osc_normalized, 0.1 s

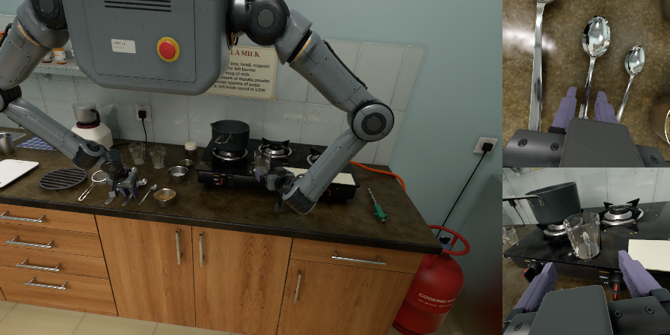R 267 -293 154, 91 37 -21, 38 -93 0, 94. L 224 255 17, 42 -1 -91, -3 -100 0, 30. Base. Camera -712 -287 693, 88 6 -47, 10 -99 6

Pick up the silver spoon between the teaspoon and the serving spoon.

[0.000, 0.000, 0.000, 0.000, 0.000, 0.000, -1.00, 0.000, 0.000, 0.000, 0.000, 0.000, 0.000, 1.00, 0.000, 0.000, 0.000]
